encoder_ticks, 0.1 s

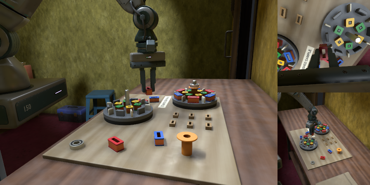R joints -20 35 -20 109 18 40 65, 542 44 889, 0 0 -100, -97 -26 0, 20. Torso joints 517. Camera 579 -613 1042, -10 96 -25, 99 9 -5
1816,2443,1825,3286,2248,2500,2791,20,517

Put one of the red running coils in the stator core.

1855,2446,1836,3304,2247,2476,2735,0,517
